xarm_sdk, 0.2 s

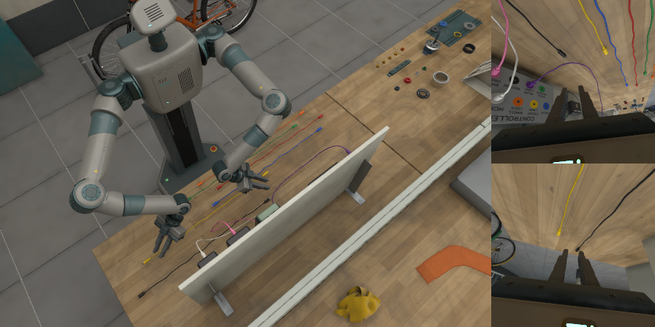R 573 -455 938, 16 -69 -71, 97 24 -1, 26. L 623 90 973, 36 61 -71, -86 51 1, 28. Base. Camera 1096 -351 2341, -39 28 -88, 62 79 -3
right.set_servo_cartesian([573.4, -454.9, 937.8, -179.4, 44.9, 104.2])
right.set_gripper_position(170)
left.set_servo_cartesian([623.0, 90.2, 973.1, 179.5, 45.1, -120.7])
left.set_gripper_position(183)
base.move(0.0, 0.0, 0.0)

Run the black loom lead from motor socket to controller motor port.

right.set_servo_cartesian([573.7, -526.1, 928.0, -179.7, 45.3, 95.3])
left.set_servo_cartesian([617.7, 43.0, 943.9, 179.8, 44.7, -113.6])
base.move(0.1, 0.0, 0.0)
